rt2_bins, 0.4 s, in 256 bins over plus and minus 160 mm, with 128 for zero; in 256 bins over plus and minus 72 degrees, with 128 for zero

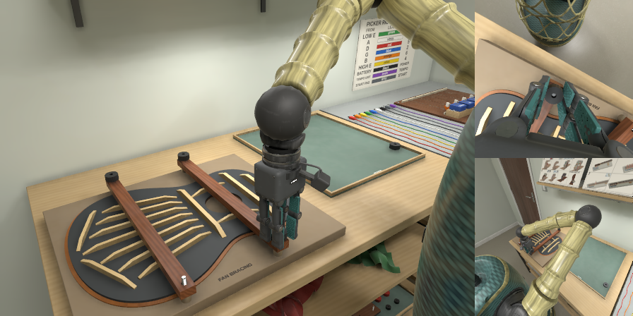R 412 137 80, 0 0 -100, -2 100 0, 27. Base. Camera 63 554 501, 66 -60 -45, -68 -73 -2

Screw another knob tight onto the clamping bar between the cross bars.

0 128 128 128 128 127 46 255 128 128 128
